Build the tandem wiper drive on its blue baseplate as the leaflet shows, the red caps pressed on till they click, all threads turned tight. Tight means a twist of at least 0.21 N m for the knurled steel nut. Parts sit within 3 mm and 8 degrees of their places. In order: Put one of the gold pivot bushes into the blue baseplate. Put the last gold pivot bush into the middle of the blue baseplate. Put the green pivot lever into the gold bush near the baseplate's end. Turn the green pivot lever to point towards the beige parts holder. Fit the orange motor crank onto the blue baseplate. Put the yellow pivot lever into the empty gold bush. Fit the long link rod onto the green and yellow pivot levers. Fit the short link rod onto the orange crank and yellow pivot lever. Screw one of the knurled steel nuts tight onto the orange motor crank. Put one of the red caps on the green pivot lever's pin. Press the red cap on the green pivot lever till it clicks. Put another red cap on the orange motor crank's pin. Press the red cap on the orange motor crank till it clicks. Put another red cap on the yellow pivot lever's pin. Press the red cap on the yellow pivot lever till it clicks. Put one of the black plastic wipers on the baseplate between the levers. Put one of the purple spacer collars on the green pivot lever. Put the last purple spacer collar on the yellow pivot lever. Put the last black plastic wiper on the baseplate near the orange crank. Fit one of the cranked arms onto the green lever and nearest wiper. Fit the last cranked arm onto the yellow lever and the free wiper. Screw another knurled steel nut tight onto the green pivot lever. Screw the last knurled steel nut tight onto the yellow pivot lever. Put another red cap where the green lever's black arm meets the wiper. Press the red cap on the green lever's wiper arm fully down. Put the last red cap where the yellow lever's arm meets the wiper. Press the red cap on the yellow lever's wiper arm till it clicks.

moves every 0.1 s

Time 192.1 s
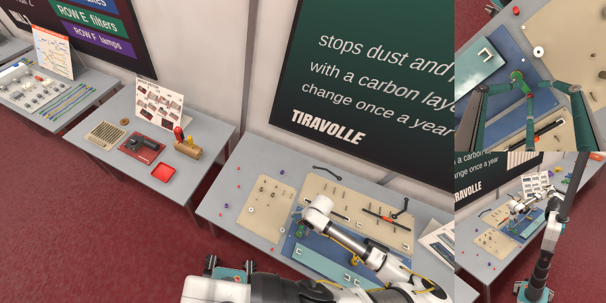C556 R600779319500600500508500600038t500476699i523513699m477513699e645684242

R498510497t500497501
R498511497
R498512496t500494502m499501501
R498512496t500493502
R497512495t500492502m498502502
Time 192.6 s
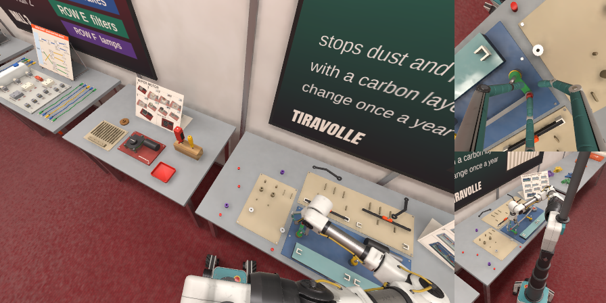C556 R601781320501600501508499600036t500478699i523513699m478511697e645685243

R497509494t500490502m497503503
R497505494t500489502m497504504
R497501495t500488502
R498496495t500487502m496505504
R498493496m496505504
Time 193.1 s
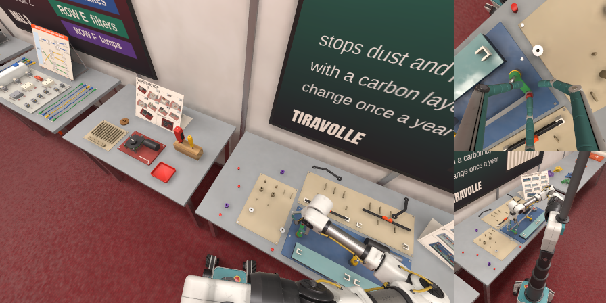C556 R600779319501600500508500600038t500474699i523513699m478511699e645685243

R499490497t500489502m495506503
R500491499
R500493499t500493501
Rt500497500m500500499
Rt500499500m502497498
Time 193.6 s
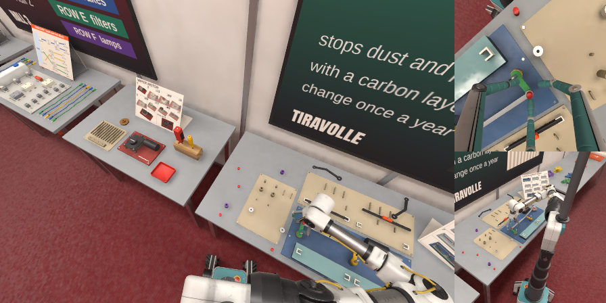C556 R600777319500600500508500600048t500466701i523513699m474516701e645683243

Rt500501500m503497498
Rt500502500
Rt500503499
Rt500503499
hold
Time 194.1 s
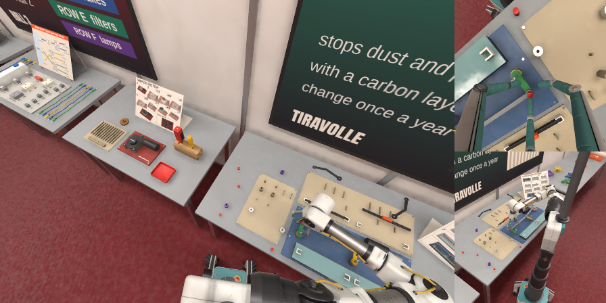C556 R600777319500600500508500600042t500471700i523513699m477514700e645683243

Rt500502500
Ri499499500m502499500
R498490500t500505500i496498500m504497500
R496478501t500505500m504497500
R485473510500498500500t500505500i496498500m504497500
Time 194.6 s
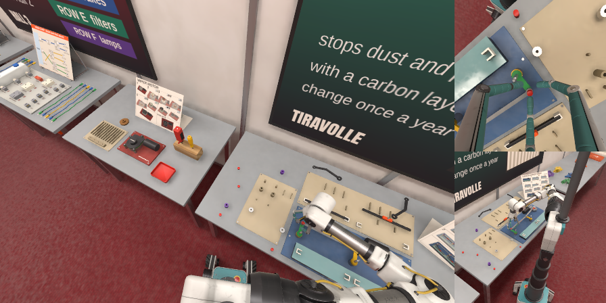C556 R600773320500600500508500600033t500477700i519511699m480511700e646682243

R470476521500496500500t500503499i497498499m504498499
R455487533500494500500t500507498i492495497m509495497e483536541
R446496541500493500500t500501500i499500500m501499500
R441502544500492500500t500504499i496498499m504498499
R439505545500492499500t500498501i504503502m496503502
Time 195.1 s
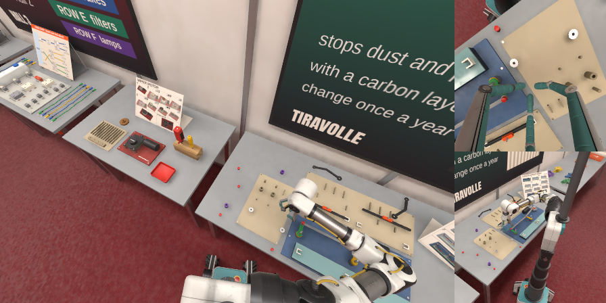C557 R581770334499600500498500600021t500482698i514508698m486508698e638696259

R439507546500491499500m497502501
R439509545500491500500
R440510545501492500500
R440512545501492500500
R440514544501492500500
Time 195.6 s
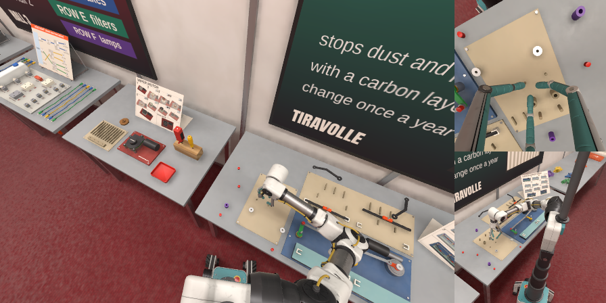C557 R556774354500600499486501599027t500480699i517510699m483510699e618710283

R440516544501492500500
R441518544501492500500
R442519544501492500500
R444518542501492500500e446499537
R448517539501493500500
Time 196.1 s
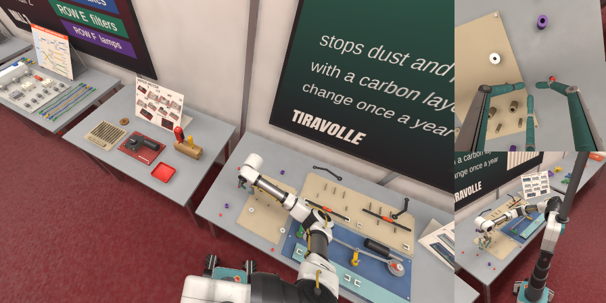C557 R532783372500600498475501597027t500480699i517510699m483510699e594714302

R457513531502494500500
R468510523502496500500
R482505513
hold
R497500501
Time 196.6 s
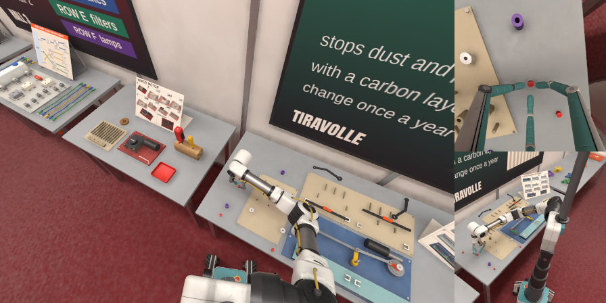C557 R523786380500600500470500595027t500480699i517510699m483510699e582712309

R499499499
hold
hold
R498505498500499500500
R497511498
R497516498
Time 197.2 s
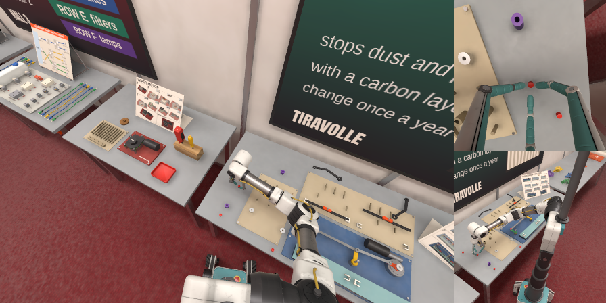C557 R522788380500600500470500595027t500480699i517510699m483510699e581713309

R498515499
R498514499
R499512498
R499508499
hold
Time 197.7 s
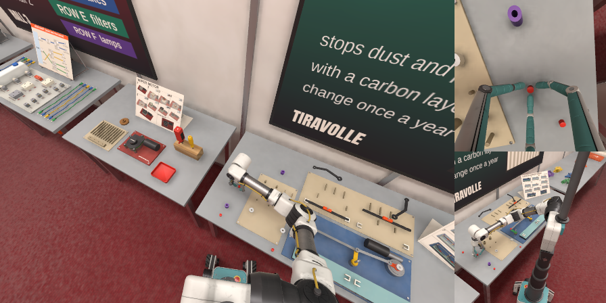C557 R522794379500600500469500595027t500480699i517510699m483510699e579715308

R499500499
hold
hold
Rt500504500i496497500m504498500
hold
Rt500504500i496497500m504497500
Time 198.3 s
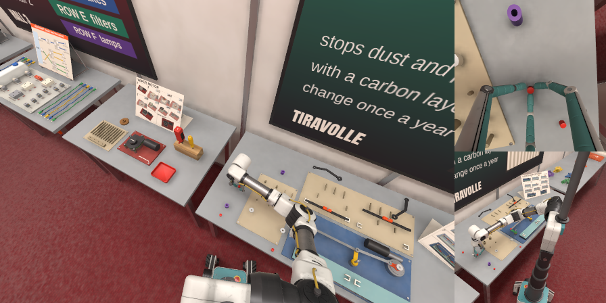C557 R522794379500600500469500595020t500484699i514508699m486508699e579715308

Rt500504500i496498500m504497500
Rt500504500i496498500m504497500
Rt500504500i496498500m504498500
Rt500501499i498499499m502499499
Rt500504498i493496497m507496497
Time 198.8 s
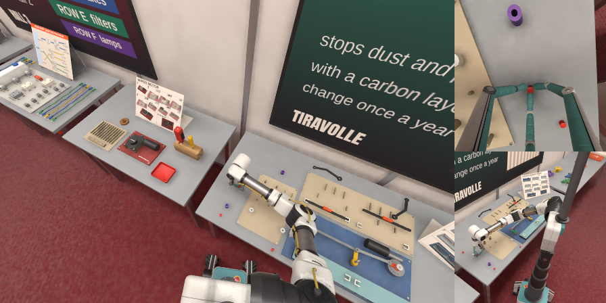C557 R522794380500600500469500595014t500487699i511507700m489506700e579715308

Rt500506498i491495496m509495496
hold
hold
hold
R504488497500501500500i492495497
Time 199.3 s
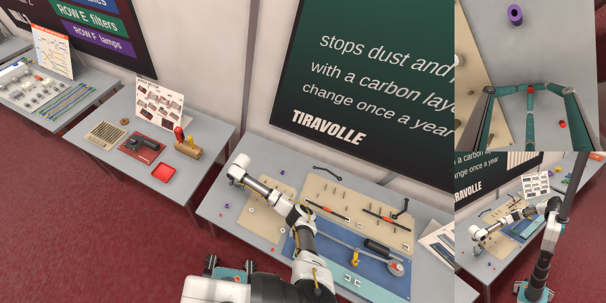C557 R522794379500600500469500595012t500488699i511506699m490505699e579715308

R511478492500503500500
R529474482500508500500
R546478471500513500500e550500476
R560483463500517500500
R566485459500519500500
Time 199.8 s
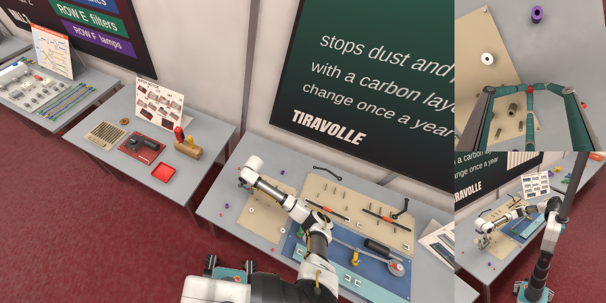C557 R538786370499600501485499599012t500488699i511506699m490505699e595715301

R567486457499520500500
R568486457499520499500
R568485457499520499500
R568485457499519499500e554483449
R568486457499519500500e552477447
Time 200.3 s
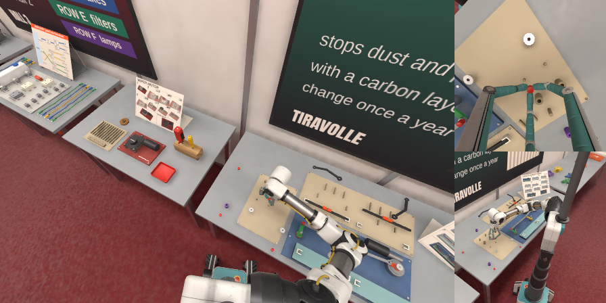C557 R567780352500600501514499599012t500488699i511506699m490505699e618713280

R568487457499519500500e550472445
R568488458499520500500e546467443
R568488457499520500500
R568489458500520500500
R568490457500519500500
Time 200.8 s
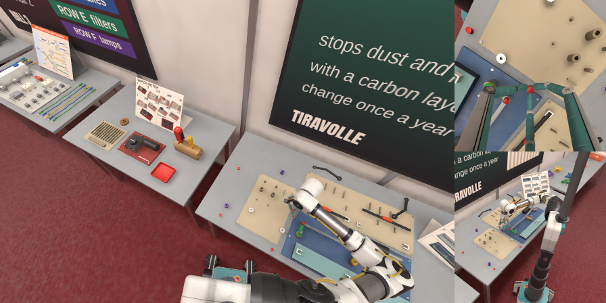C557 R596776335499600500542500591012t500488699i511506699m490505699e637699256

R568491457499519499500
R568492457499519499500
R568493457499520500500
R569494457500520500500
R569495457500520500500
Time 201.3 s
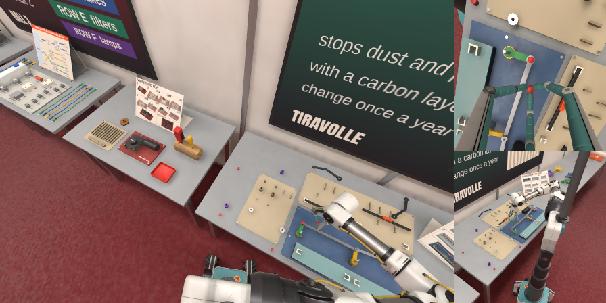C556 R625774317499600500566500575012t500488699i511506699m490505699e648672236

R569496458500520499500
R569497457500520499500
R569498457500520500500
R569499456500520500500e495456486
R569499457500520500500
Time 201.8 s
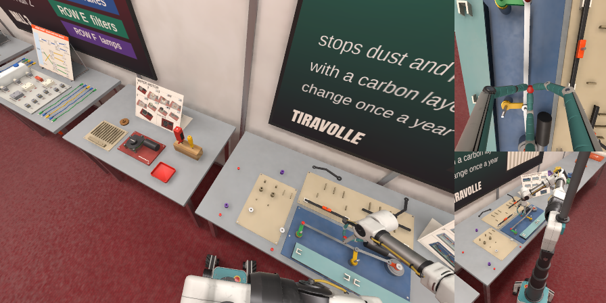C556 R654773300499600500585501553012t500488699i511506699m490505699e648644228

R569500457500520499500
R569500457500520499500m508497497
R569501457500520499500
R569501457500519499500
R565501459500518499500
